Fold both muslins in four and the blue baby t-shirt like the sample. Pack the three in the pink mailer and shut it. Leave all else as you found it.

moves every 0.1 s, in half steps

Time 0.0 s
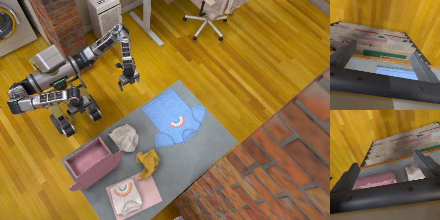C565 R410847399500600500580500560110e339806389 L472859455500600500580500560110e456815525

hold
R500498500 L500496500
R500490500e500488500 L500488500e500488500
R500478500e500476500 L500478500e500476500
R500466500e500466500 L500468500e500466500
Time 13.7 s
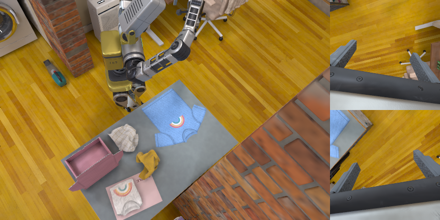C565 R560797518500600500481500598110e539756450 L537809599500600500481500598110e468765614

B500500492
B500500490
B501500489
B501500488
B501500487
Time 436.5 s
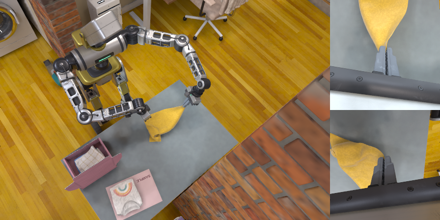C565 R500867406520597510442504581002e421826385 L558858424459589478466508594002e549803500

R483448494514514486500 L480484517505492509500
R483448492514514486500 L479484519507492509500
R485448494514514488500 L477482520507492507500
R485448496512514488500e469490482 L477478522505492507500
R484446498508506489500 L475470522501492506500
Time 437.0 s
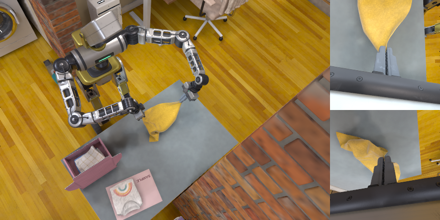C565 R495852404534592518452500588002e411825380 L552853429455587479459500591002e549801507

R482444501507496491500 L473462522499492504500e500482540
R481444505505492493500 L469452525499490504500
R479442507505492495500 L468446527499490506500
R477440509505492495500 L466440529499490504500
R475442512503492493500 L466436529499490504500
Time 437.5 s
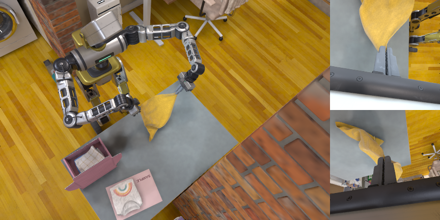C565 R489836406539589525446500584002e406821377 L543839437454585473450501587002e549797519

R474446516503492493500 L464438532499490504500
R472450518505492493500 L462442532499490504500
R474454518505492493500 L463448534499490504500
R475460520505492493500 L463454534499492504500
R475464522503494495500 L463462536499492504500
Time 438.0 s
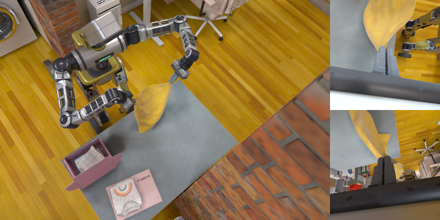C565 R482824411542585531440500580002e403817375 L533824446454583468443500582002e546796531

R473468524502496498500 L463468538500494502500
R472472526502496498500 L463472540500494502500
R470474531504496497500 L461474540500494500500
R470476533504496497500 L460476542500496500500
R469478535502496500500 L460478544500496500500
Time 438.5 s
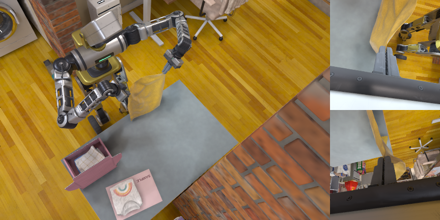C565 R474816419543583534438500578002e400815374 L522817457456583465438500579002e543798542

R467482537502496500500 L460482546500494502500
R469486535502496498500 L462486544500494502500
R479492521 L476492526
R493498507
L500500500
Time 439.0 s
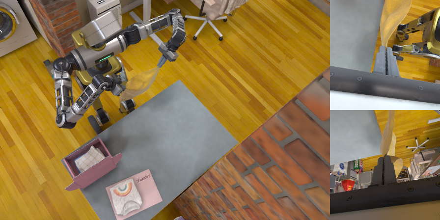C565 R469814425543583536436500577002e399814374 L516815464456582464436500577002e539801549

hold
hold
hold
hold
hold
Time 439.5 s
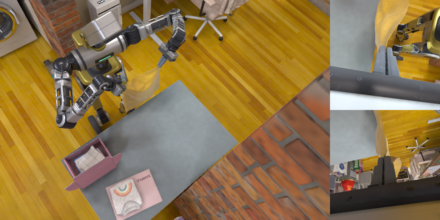C565 R469814425543583536436500577002e399814374 L516815464456582464436500577002e539801549

hold
hold
hold
hold
hold
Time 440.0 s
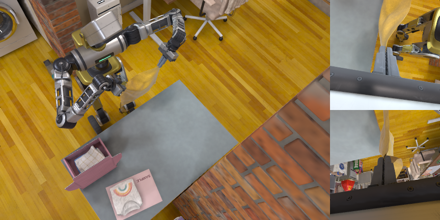C565 R469814425543583536436500577002e399814374 L516815464456582464436500577002e539801549

hold
hold
hold
hold
hold
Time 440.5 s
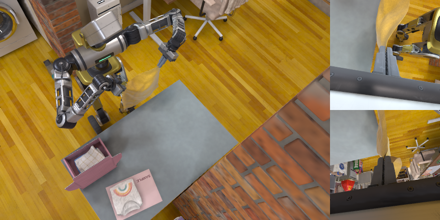C565 R469814425543583536436500577002e399814374 L516815464456582464436500577002e539801549

hold
hold
hold
hold
hold
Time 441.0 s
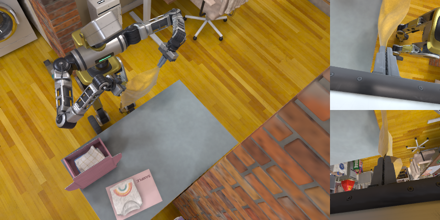C565 R469814425543583536436500577002e399814374 L516815464456582464436500577002e539801549

hold
hold
hold
hold
hold
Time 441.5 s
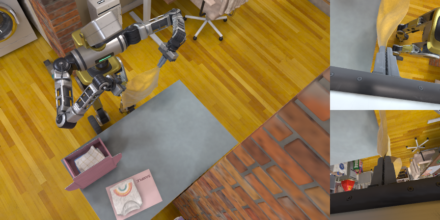C565 R469814425543583536436500577002e399814374 L516815464456582464436500577002e539801549

hold
hold
hold
hold
hold
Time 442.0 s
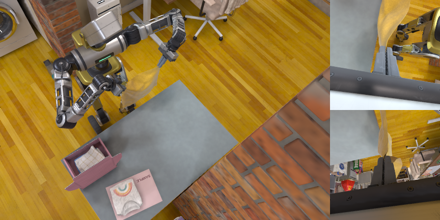C565 R469814425543583536436500577002e399814374 L516815464456582464436500577002e539801549

hold
hold
hold
hold
hold
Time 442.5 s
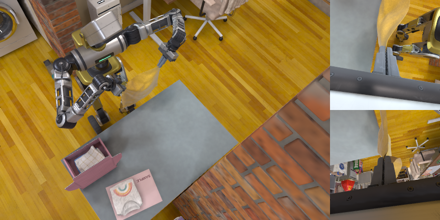C565 R469814425543583536436500577002e399814374 L516815464456582464436500577002e539801549

hold
hold
hold
hold
hold
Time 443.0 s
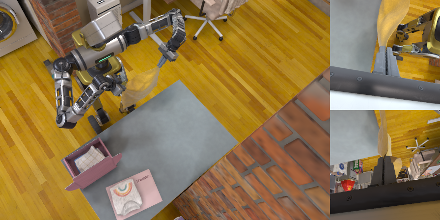C565 R469814425543583536436500577002e399814374 L516815464456582464436500577002e539801549

hold
hold
hold
hold
hold
R498512498 L504514501
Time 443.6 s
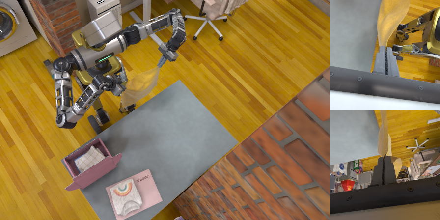C565 R469814425543583536436500577002e399814374 L516815464456582464436500577002e539801549

R495526495 L507528503
R495534493 L507534505
R495534493 L507532505
R493532495 L507532505
R493532493 L509532505
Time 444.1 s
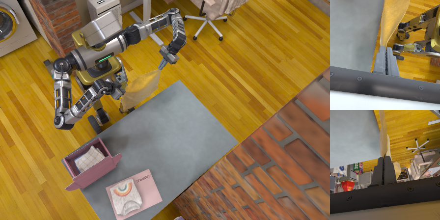C565 R468822424543583536436500577002e394820374 L518823466456582464436500577002e537803553

R493532493 L509532505
R495530495 L507530505
R497520496 L505518503
hold
hold
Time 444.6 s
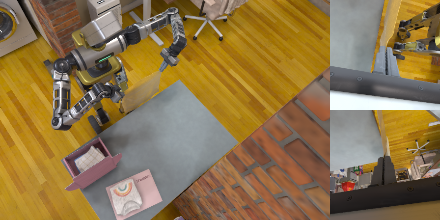C565 R467828422543583536436500577002e391824375 L519829466456582464436500577002e535805555

L500500500
hold
hold
hold
hold
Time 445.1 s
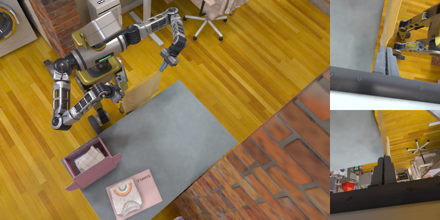C565 R467828422543583536436500577002e391824375 L519829466456582464436500577002e535805555

hold
hold
hold
hold
hold
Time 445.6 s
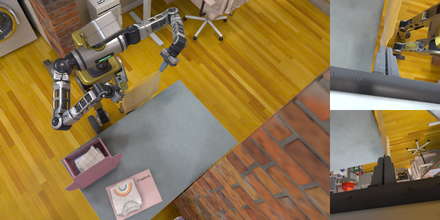C565 R467828422543583536436500577002e391824375 L519829466456582464436500577002e535805555

hold
hold
hold
R508504487 L510504486
R519508475 L519508475
R524512468 L524512470
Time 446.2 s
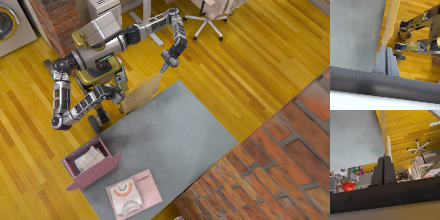C565 R468829420543583536436500577002e391824375 L521830464456582464436500577002e537804553

R524514468 L524514470
R524516468 L524516468500498498500
R523518466 L525518466
R525522466 L527522464
R527524464 L527524464500500500500e513488468
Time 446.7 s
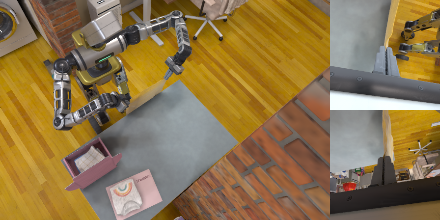C565 R475834411543583536436500577002e392826375 L528834455457583464436500577002e542802545

R527526464 L527526466e512484470
R527528464 L527528466e513490468
R527532464 L527532464
R527536464 L529536463
R527540462 L529540463
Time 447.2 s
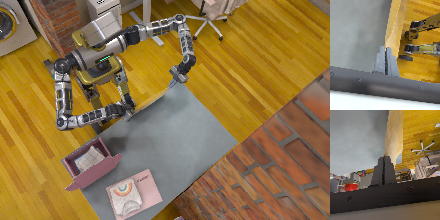C565 R483842401543583536436500577002e395829377 L535843445456582464436500577002e545800535

R527544464 L527544464
R525544466 L525544466
R524540468 L524540470
R520536473495500497500 L520536473495500495500
R517534475491500493500 L519534477491500491500
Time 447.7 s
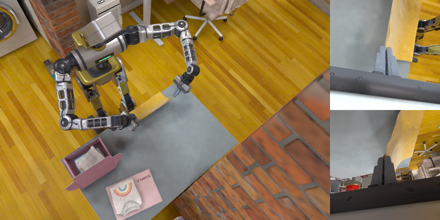C565 R489853392544583535436501577002e398833378 L542854436457583463436501577002e548801526

R515532478491500491500 L517532479491498491500
R515530480491500491500 L515530480491498491500
R513528482489500492500e490506501 L513528482491500491500
R510524484489502492500 L512524486489500492500
R505514491 L507516493
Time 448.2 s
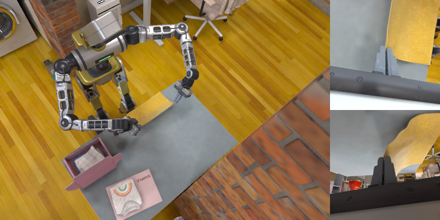C565 R493861386550582527437514576002e396835379 L546862430464582455437514576002e548804524

hold
R500500500500500498500 L502500500
hold
R500500500
hold
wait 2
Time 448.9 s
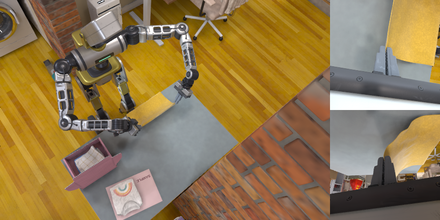C565 R493862386551581527437515576002e396836379 L546863430464581454437515576002e548804524

R507498491 L507498491
R514498484 L514498484
R517498479 L515498480
R517498479 L515498480
R517496479 L515496482
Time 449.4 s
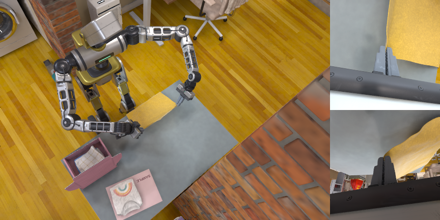C565 R497861382551581527437515576002e399835380 L550862426464581455437514576002e549804519

R517496479 L517498481
R517498477 L517498481
R515500480 L513498482
R508498489 L508498489
L504500497500500498500
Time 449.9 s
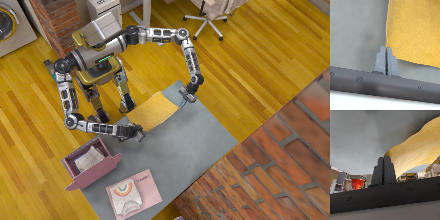C565 R501861377551581527437515576002e404833380 L553862422464582455437515576002e549804514

R500500500 L500500500
hold
hold
hold
hold
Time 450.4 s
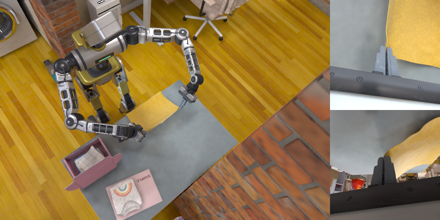C565 R501861377551581527437515576002e404833380 L553862422465582454437515576002e549804514

hold
hold
hold
hold
hold
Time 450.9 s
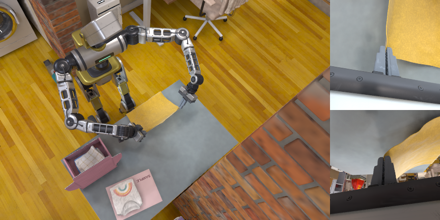C565 R501861377551582527437515576002e404833380 L553862422465582454437515576002e549804514

hold
hold
hold
hold
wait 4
R503502495 L505502495
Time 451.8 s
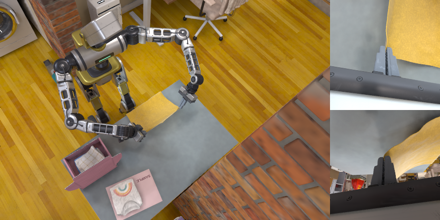C565 R501861377551582527437515576002e404833380 L553862422465582454437515576002e549804514

R507506491498500498500 L509506491498500498500
R510506488 L510508488
R508508489496500499500 L510506488497500496500
R508506489495500497500 L510506488495500497500e503498491
R508506489 L510506488
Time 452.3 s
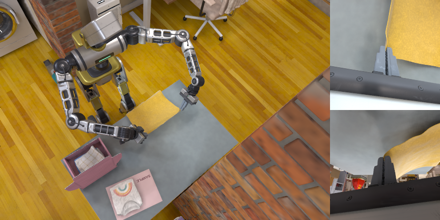C565 R503863375553581525437518576002e406833381 L555864419466581453437518576002e550805511

R508506489498500498500 L510506488498498498500
R508506489498500498500 L509506491497498496500
R505504493498500498500 L505504495
hold
hold
